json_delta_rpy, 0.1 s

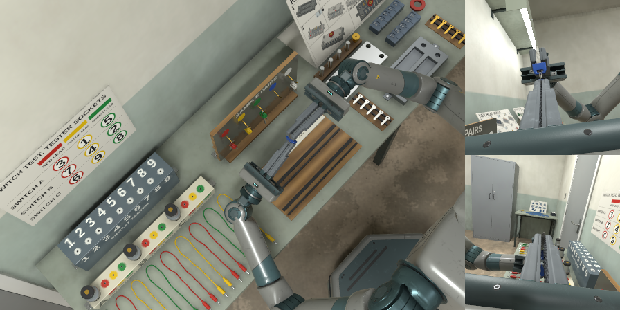R 569 51 355, 0 100 0, 100 0 0, 6. L 568 63 293, 0 -87 50, -100 0 0, 1. Base. Camera 185 508 1813, 30 -19 -94, -71 -70 -8

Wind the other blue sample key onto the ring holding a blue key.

{"right": {"grip": 0.00}, "left": {"grip": 0.13}}
